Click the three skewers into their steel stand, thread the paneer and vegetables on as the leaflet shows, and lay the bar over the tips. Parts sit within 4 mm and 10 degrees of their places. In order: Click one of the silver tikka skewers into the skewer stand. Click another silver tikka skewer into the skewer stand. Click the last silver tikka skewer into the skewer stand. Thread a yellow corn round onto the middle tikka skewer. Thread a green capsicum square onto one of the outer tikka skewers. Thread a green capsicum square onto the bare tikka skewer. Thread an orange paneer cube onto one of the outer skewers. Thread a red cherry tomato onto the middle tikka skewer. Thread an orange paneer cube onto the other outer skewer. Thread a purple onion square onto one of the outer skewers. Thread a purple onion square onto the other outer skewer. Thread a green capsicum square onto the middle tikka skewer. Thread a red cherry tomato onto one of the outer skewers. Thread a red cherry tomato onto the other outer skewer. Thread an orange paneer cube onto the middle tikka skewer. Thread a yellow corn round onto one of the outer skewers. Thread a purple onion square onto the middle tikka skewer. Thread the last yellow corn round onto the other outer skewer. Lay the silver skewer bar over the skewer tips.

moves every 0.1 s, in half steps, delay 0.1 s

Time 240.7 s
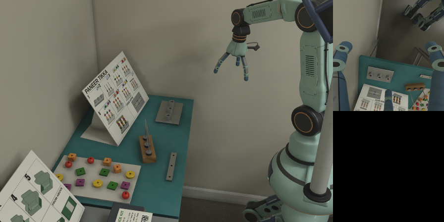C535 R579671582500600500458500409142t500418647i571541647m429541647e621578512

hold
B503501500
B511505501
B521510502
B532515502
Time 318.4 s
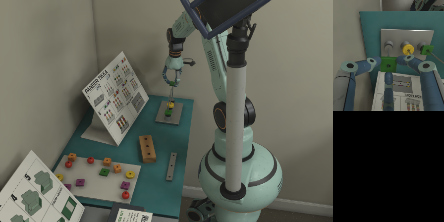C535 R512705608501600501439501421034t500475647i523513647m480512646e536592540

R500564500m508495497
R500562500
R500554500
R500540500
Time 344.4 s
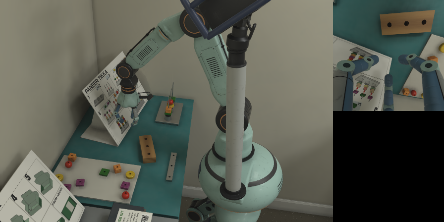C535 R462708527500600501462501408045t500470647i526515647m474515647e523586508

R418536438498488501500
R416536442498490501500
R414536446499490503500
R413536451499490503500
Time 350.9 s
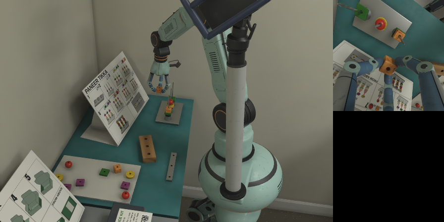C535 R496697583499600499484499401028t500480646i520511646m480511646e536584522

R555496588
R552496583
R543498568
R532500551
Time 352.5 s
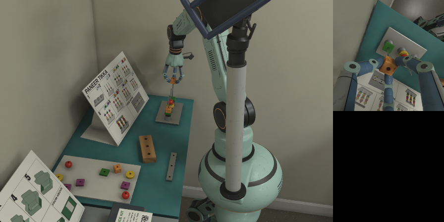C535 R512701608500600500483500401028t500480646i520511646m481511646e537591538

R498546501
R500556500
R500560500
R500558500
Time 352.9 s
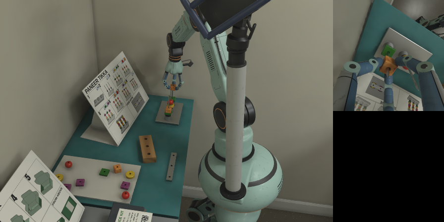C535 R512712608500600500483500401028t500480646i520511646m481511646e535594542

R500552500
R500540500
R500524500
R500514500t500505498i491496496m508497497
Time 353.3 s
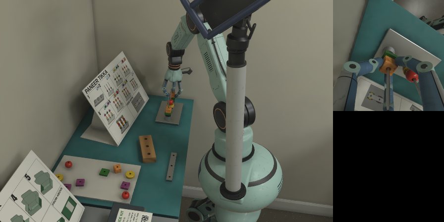C535 R512722608500600500483500401028t500480646i520511646m481511646e533598547

Rt500502499i497499499m503499499
Rt500499500i501501500m499501500
R500500500t500497500i503502500m497501500
Rt500495500i504502500m496502500
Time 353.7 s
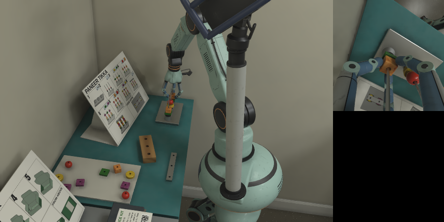C535 R512723608500600500483500401031t500479646i521512647m479512646e533599548

hold
Rt500496500m499501500
Rm499501500
Rt500498500
hold
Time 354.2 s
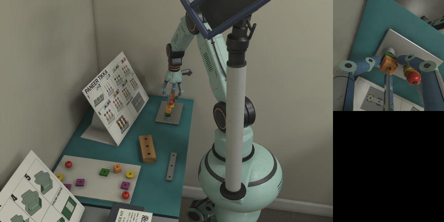C535 R512723608500600500483500401040t500473646i525514647m476514646e533599548

hold
R500488500
R500472500
R500450500
R502432499
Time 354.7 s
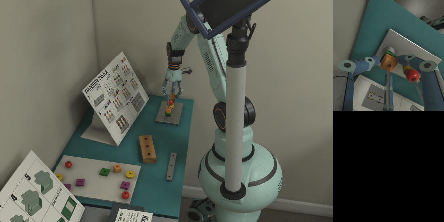C535 R512720608500600500483500401041t500472646i525514647m476514646e533598547

R500420496
R493420488500502500500
R478434469
R464452447500504500500t500496500i503502500m497502500
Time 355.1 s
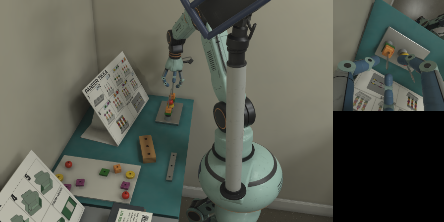C535 R512704607500600501483500402041t500472646i525514647m476514646e537591539

R451472427497506499500
R443486417497506499500
R439496413498506501500
R440504412498506501500
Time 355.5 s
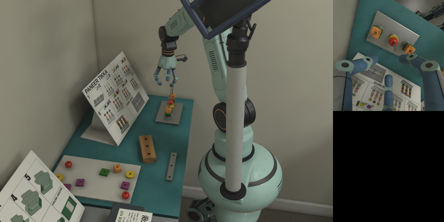C535 R502696592500600500479500402047t500469646i527516647m473516646e536586527

R442510411498506501500
R441512414498506501500
R440514412498506501500
R440516412498506501500
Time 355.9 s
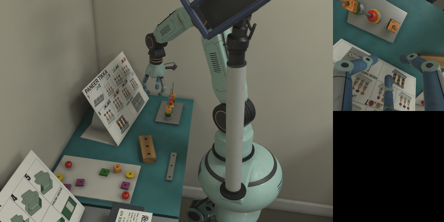C535 R488698573500600500475501403048t500468646i528516647m473516646e535583519

R441518414498506501500
R441520417498506501500
R440522415498506501500
R441522414498506501500
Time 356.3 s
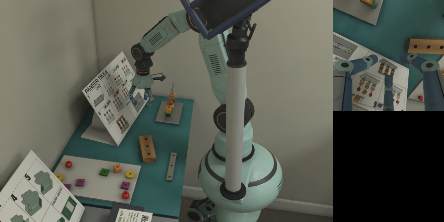C535 R475702554500600501470501405048t500468646i528516647m473516646e531584514

R441522414498506501500
R441522414498506501500
R441524414498506501500
R441524414498506501500
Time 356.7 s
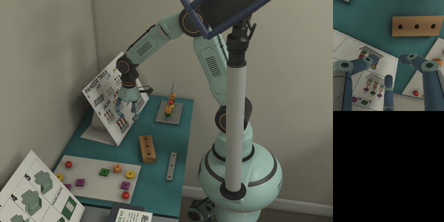C535 R462706535501600501466501406048t500468646i528516647m473516646e523586510

R441526414498506501500
R441526414498506501500
R441524417498506501500
R440524415498506501500
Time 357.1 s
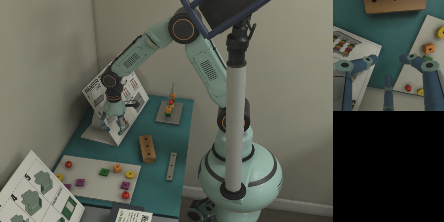C535 R449712516501600501461501408048t500468646i528516647m473516646e514591505

R441526414498506501500
R442526416499506503500
R442526416499506503500
R442524416498506501500
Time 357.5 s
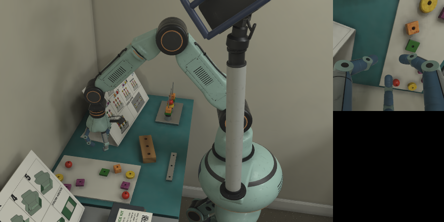C535 R436717497501600501457501410048t500468646i528516647m473516646e503598498

R441524414498506501500
R441524417498506501500
R442524416498506501500
R443524417498506501500
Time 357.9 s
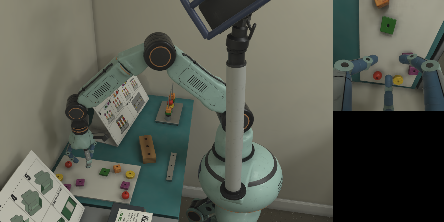C535 R423723478501600501453501412048t500468646i528516647m473516646e493609489

R451520429499504503500
R462516443499504503500
R475510464
R486506481
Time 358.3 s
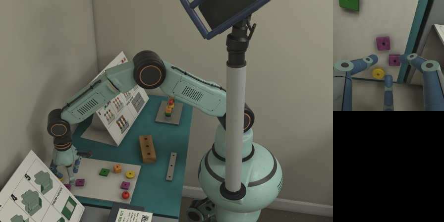C535 R413727462500600501449501414048t500468646i528516647m473516646e485620481

R494502490498500501500
R498502497
hold
hold
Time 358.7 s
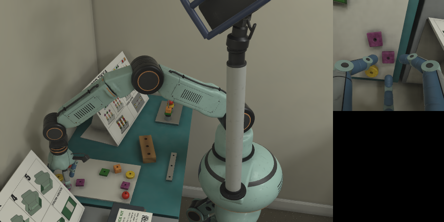C535 R411728459500600500449500414048t500468646i528516647m473516646e484623479

R501512502
R501526502500498500500
R501534502
R500534500
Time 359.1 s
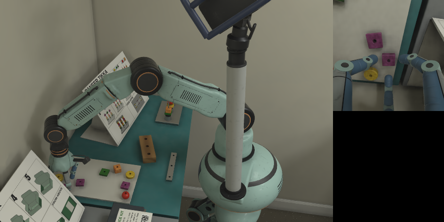C535 R411732459500600500450500414048t500468646i528516647m473516646e484624479

R500526500
R500514500
R500506500
hold
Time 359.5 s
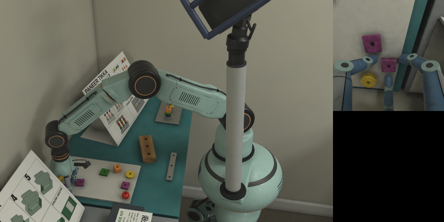C535 R411737459500600500450500414048t500468646i528516647m473516646e482627479

Rt500504500i496498500m503498500
hold
Ri496498500m503498500
Rt500504500i496497500m503498500
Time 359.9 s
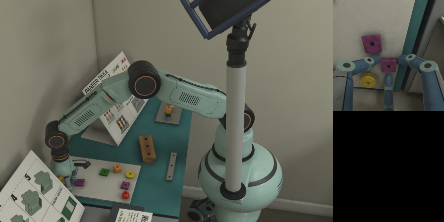C535 R411737459500600500450500414042t500472646i525514647m475515646e482627479

Ri496497500m503498500
Rt500504501i496497500m503498501
Rt500499501i500500499m503498501
Rt500498500i500500499m504498500
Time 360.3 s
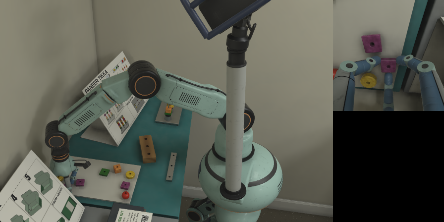C535 R411737459500600500450500414035t500474647i522513647m478513647e482627479

R500502500m505497500
Rt500503499i499499500m502499499
Rt500507498i495497498m505497497
hold
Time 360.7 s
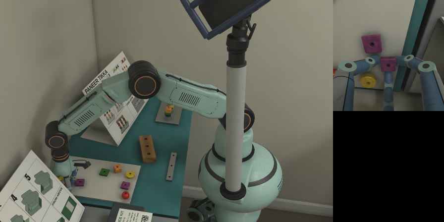C535 R411737459500600500450500414033t500473647i522513646m481511647e482627479

R500496500i494496498m505497498
R500494500t500506499i493495498m505497498
R500490500t500506498i492495497m506496497
R501486502
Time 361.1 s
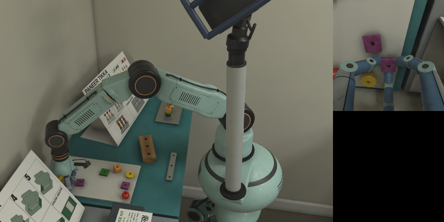C535 R411736459500600500450500414031t500475647i521513646m482510646e482627479

R509478511t500506498
R520468525t500507498m506497498
R537462543500502500500i492494497
R550462561500504500500m507497497
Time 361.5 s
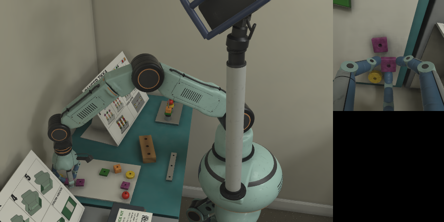C535 R414730463500600500449500414030t500475647i521513646m482510646e485622481

R557462573500504500500t500507497i491494496m508496497
R562462577t500508496i490493495m509495496
R564466576501504497500
R565468577t500508497
